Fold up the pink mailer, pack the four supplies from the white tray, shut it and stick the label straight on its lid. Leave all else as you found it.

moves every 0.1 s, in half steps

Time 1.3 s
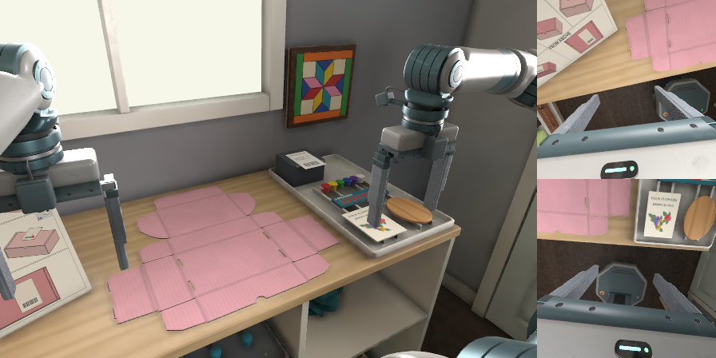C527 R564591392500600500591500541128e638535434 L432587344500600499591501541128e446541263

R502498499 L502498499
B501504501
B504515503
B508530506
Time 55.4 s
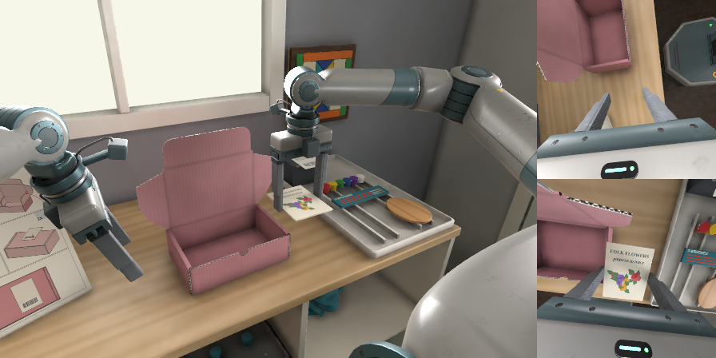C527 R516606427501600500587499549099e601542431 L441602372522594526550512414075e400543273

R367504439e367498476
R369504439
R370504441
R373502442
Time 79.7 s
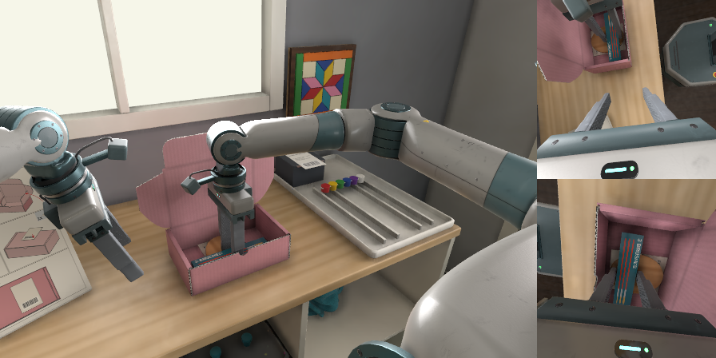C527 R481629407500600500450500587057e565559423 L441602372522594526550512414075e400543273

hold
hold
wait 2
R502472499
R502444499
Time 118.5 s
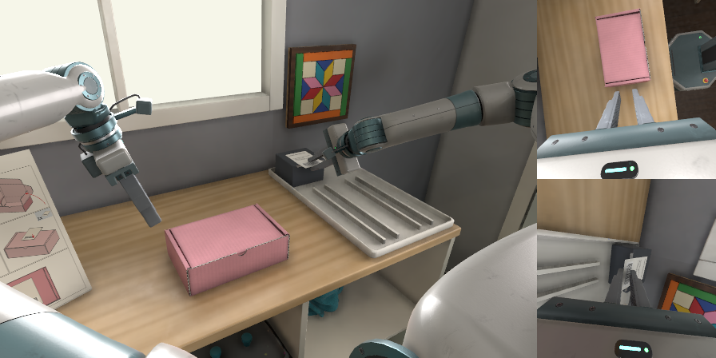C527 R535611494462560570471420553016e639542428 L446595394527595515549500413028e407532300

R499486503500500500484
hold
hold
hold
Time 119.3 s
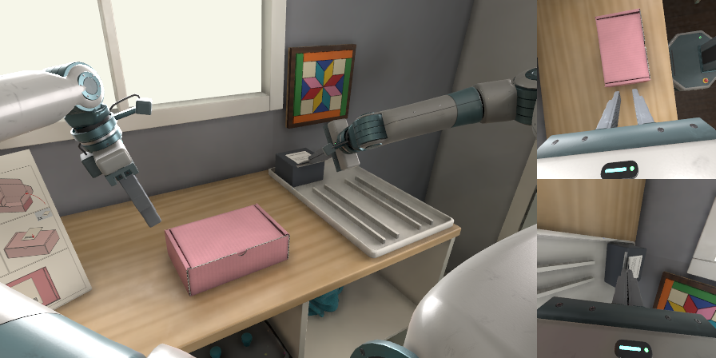C527 R534608495462559571472420552000e639541428 L446595394527595515549500413028e407533300

R513436481
R517404464
R521396438
R513410415e528450476
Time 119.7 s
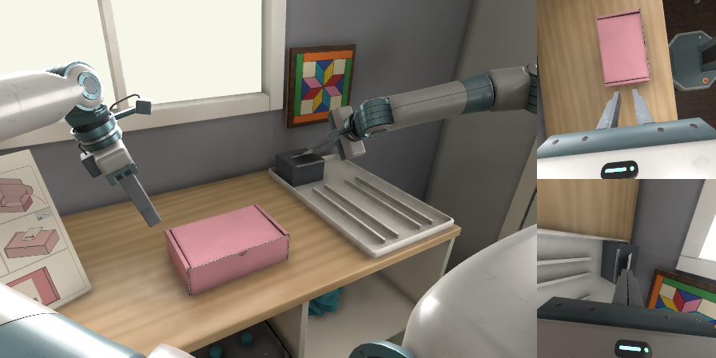C527 R536597491462560570472420553000e643534425 L446595394527595515549500413028e407533300

R491442399e501456485
R461466391e468462498
R437486388e433466508
R422496387e414472514
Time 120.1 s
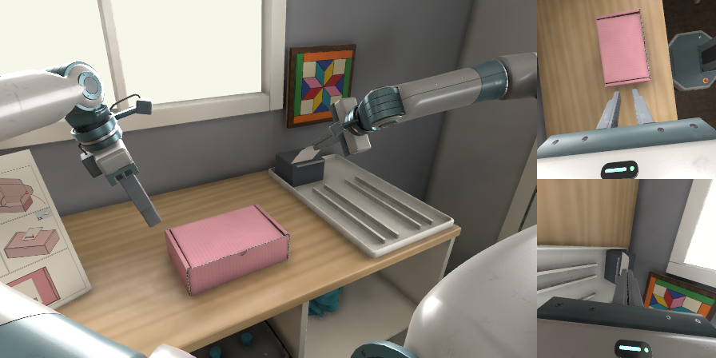C527 R533590475462560570471420553000e641528423 L446595394527595515549500413028e407533300

R418500389e401474515
R418502389500498500500e394476513
R418502389e389476508
R418502389e381476505
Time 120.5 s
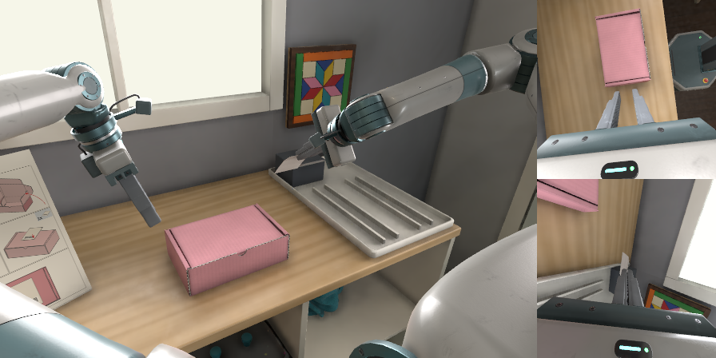C527 R520590458462560570471420553000e626524425 L445595394527595515549500413028e407532300

R416504389e375478500
R416504389e372480495
R416504389500498500500e367482488
R418502389e367484482
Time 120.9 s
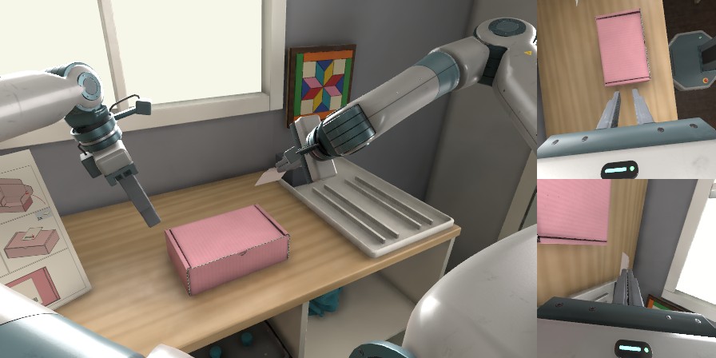C527 R507591441461560570471420553000e606520424 L445595394527595515549500413028e407533300

R418502389e365486476
R418502390e364488468
R418502390500498500500
R420502394
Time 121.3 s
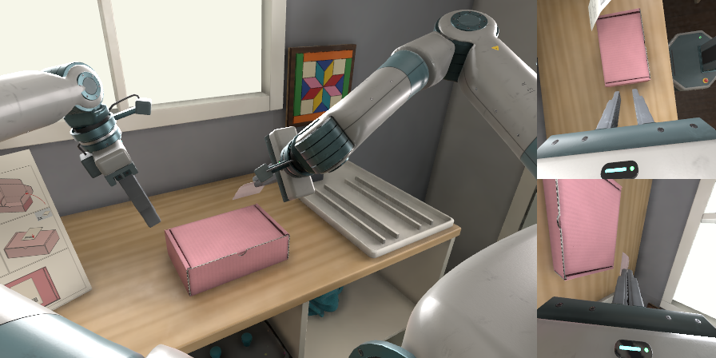C527 R494591424461560570471420552000e586517420 L445595394527595515549500413028e407533300

R433502409
R449500431
R473500457
hold
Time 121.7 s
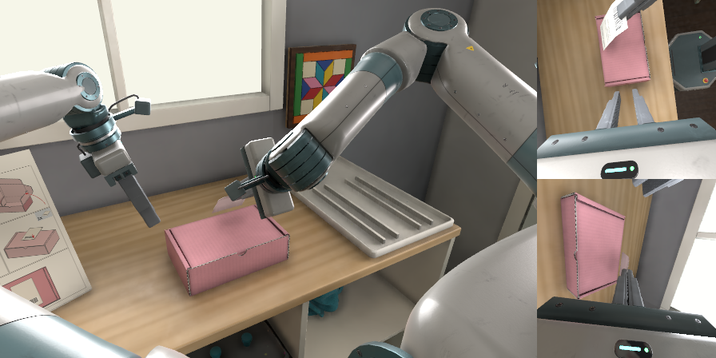C527 R484592412461560569470420552000e571517414 L445595394527595515549500413028e407533300

hold
hold
hold
hold
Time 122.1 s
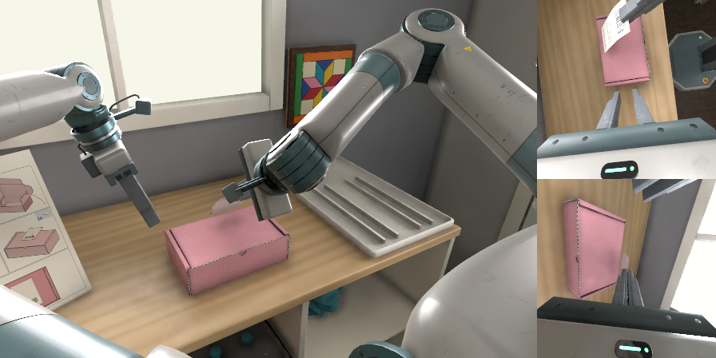C527 R484592411460560569470420552000e570517414 L445595394527595515549500413028e407532300

hold
hold
R504498501
hold
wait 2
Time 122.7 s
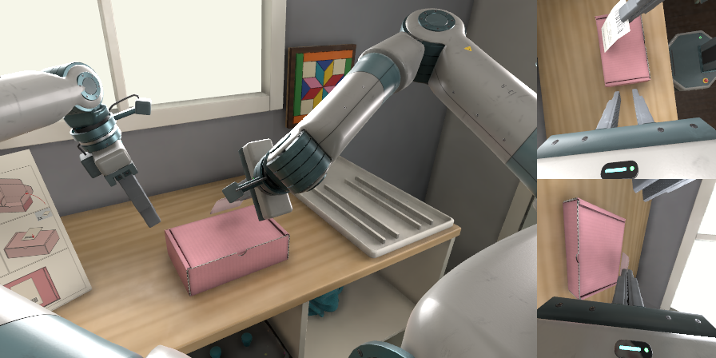C527 R484592411460560569470420552000e570517414 L445595394527595515549500413028e407533300

R502498499
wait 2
R502520499
R503540497 L507500502
R510558486e474534505 L521504512498500505500
R518564473 L541512526495500510500
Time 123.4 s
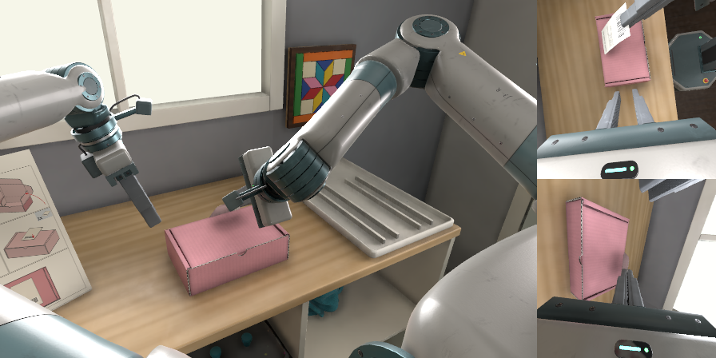C527 R484596410460560569470420552000e569520415 L446595394527595515549500413028e408532301

R523566467 L567518543493500515500e541472583
R521566468 L586524555489500518500e558466607
R516562478 L598528564488498521500e574464625
R510554486 L601530567487498523500
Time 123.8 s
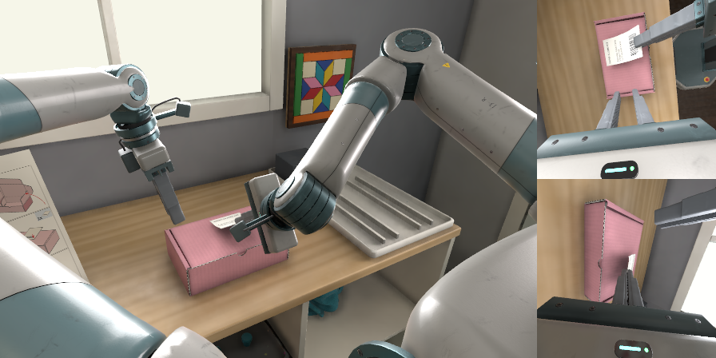C527 R487607406460560569470420552000e563526415 L457599402519598510549500413028e415528315

R506538492 L604530568487498523500
L601532567487500523500
L598542564489500523500e603496623
L589552556490500520500e599506612
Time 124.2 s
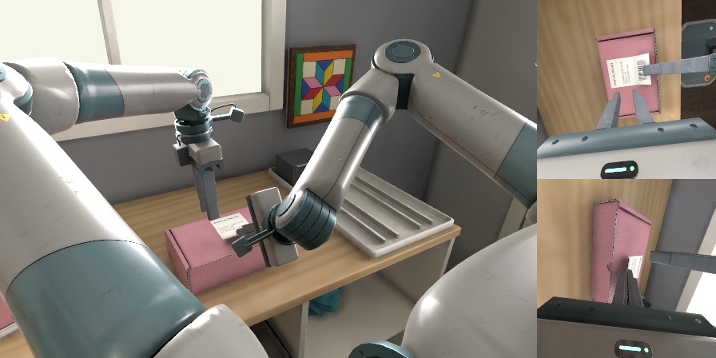C527 R487612405460560569470420552000e561530415 L472604412506600503550499413028e430525335

L564556539e572516581
L537556521e538526550
L515550507e513528525
R501496497500500500514 L504542501
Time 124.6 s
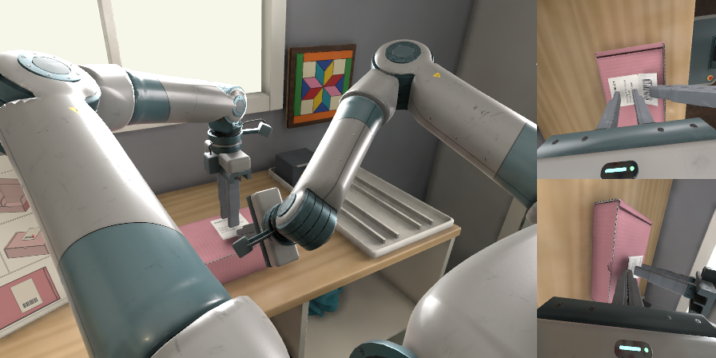C527 R487612405460560569470420552000e561530415 L480613417500600500550500413028e438527345

R501494497 L502528499
R503488497
R511478482
R519468470500500500516 L501508497
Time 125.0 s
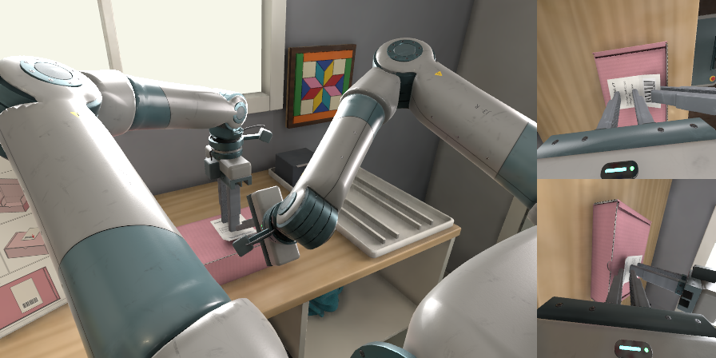C527 R488610404460560569470420552014e561529415 L480615418500600500550500413028e438528345

R520460466 L506492492
R518458471 L511476483
R511466482 L524474460
L533480442e490474478
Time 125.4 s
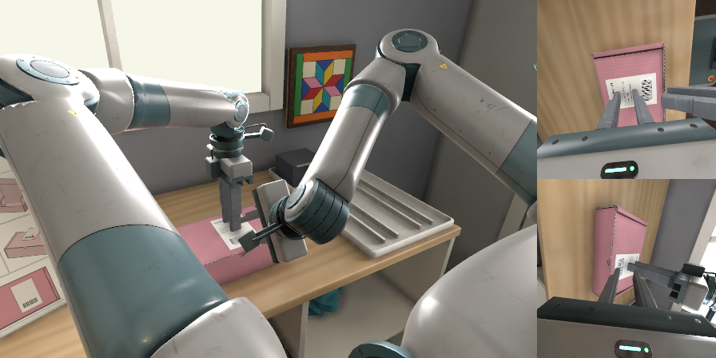C527 R490605400460560569470420552030e562524413 L481614416500600500550500413028e438527344

L529506448
L518528466
L508530487
hold
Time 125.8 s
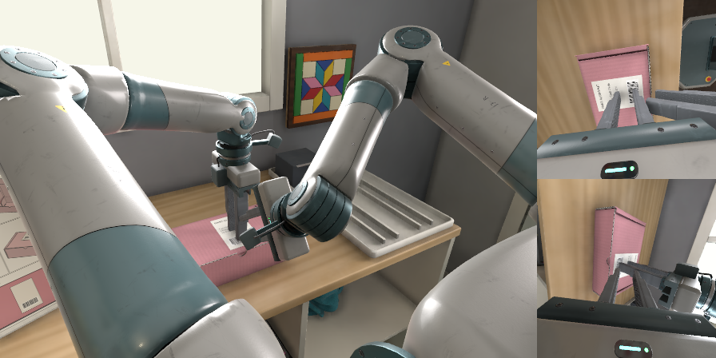C527 R490604399460560569470420552030e562524413 L485616410500600501550500413028e436525342

L503508497
hold
hold
R511490509492498501504 L501486496
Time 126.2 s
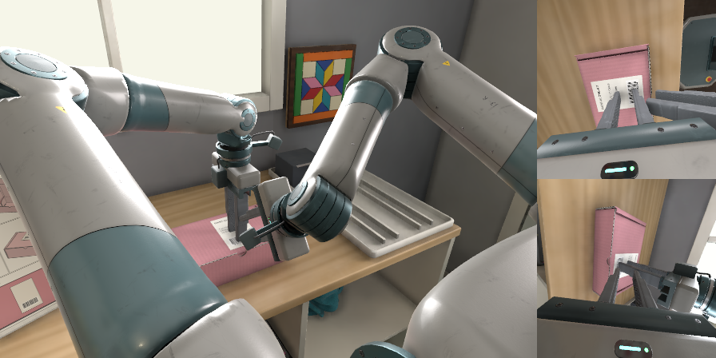C527 R490604399460560569470420552030e562524413 L485616410500600501550501413028e436525342

R525480517484496501511 L493462492499500498506
R541466533473492503500e631482550 L477432482e483472468
R558458548465492503509 L458414470502502495521e464466445
R567460560458494502500 L434414455506504492500e439470415
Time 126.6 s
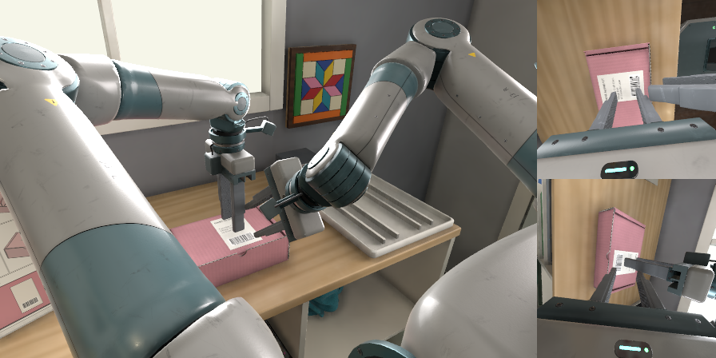C527 R496598402456568558467428560049e576520418 L481607408501600499551499414049e436522340

R573466577455498498512 L415426436508506487520
R564466558453494497500 L401444445513504483500
R562466553454492496512 L395458445511502482515
R561472555456490494500 L393464446511500482500e420528388
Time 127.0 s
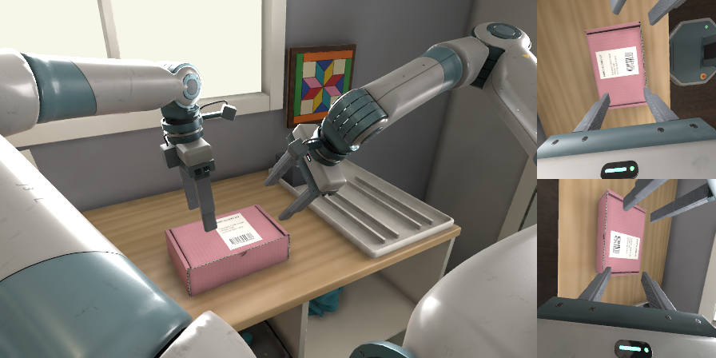C527 R506594412456582538464446576071e606522425 L466598400510599506550500413079e422522322

R562478559455490492512 L395466445511500482515e428528389
R564486563456492490500 L395466445511500483500
R564490563456492488512 L397468444509500484506
R562492563456492488500 L412472452508500487500
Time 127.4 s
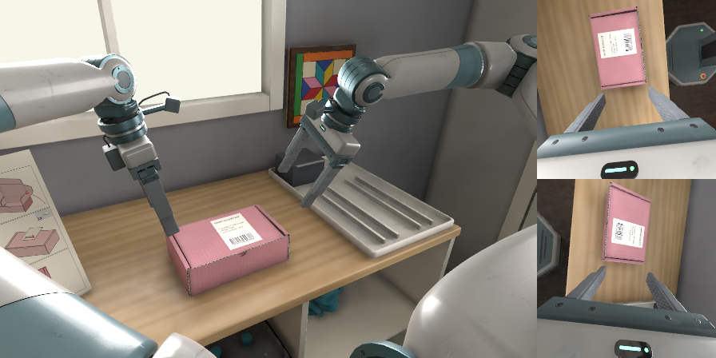C527 R516592422460590515457467584095e625527426 L450593391519598511550500413100e411526304

R561494562458492487505 L433480464505500490500
R552494554465494489500 L461488477
R541496541474496492500 L482492489
R525496523485498494500
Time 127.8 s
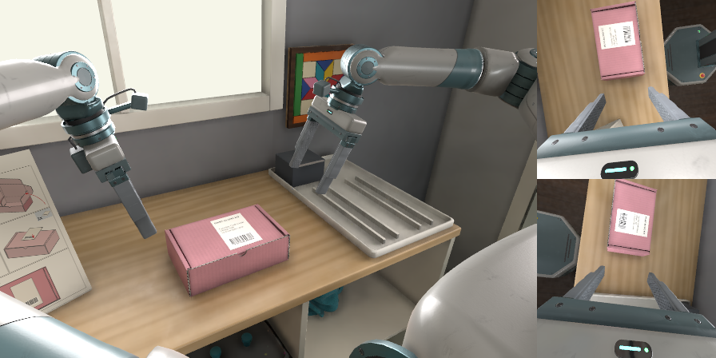C527 R523591431465594496453486587100e631533427 L443592388523597513549500413100e407530296

hold
hold
hold
R502500499500500500500
hold
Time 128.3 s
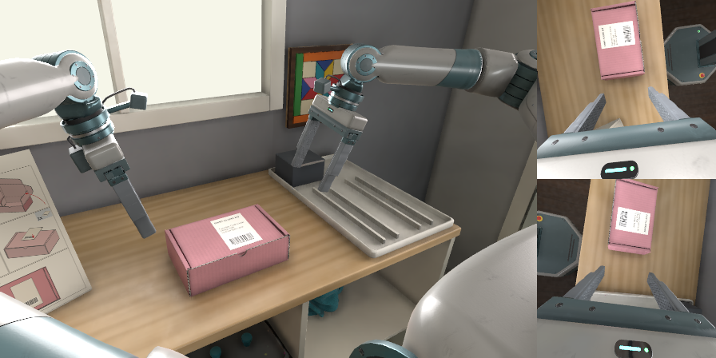C527 R524591432466594494453488587100e632534428 L443591388522597513550500413100e407530296

hold
hold
hold
hold
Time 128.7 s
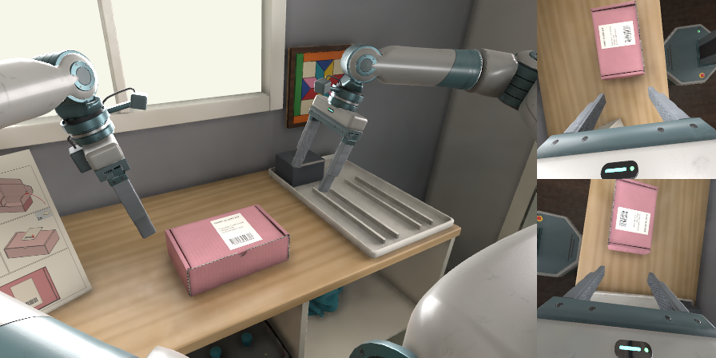C527 R524592432466594494453488587100e632534428 L443591388522597513550500413100e407530296

hold
hold
hold
hold
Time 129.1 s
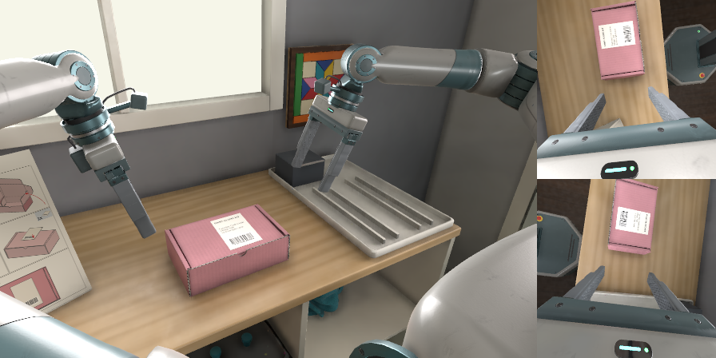C527 R524592432466594494453488587100e632534428 L443591388522597513550500413100e407530296

done
